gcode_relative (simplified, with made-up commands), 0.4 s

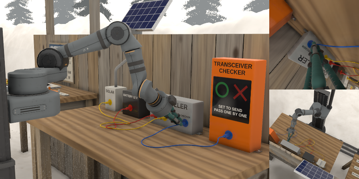R 688 -168 62, 79 4 -61, -61 -4 -79, 9. Base. Camera -384 -1150 452, 63 76 -16, 77 -64 0

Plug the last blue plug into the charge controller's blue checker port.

G91 G1 X18.1 Y2.3 Z1.6 A0.4 B0.1 C-0.1 S0.0
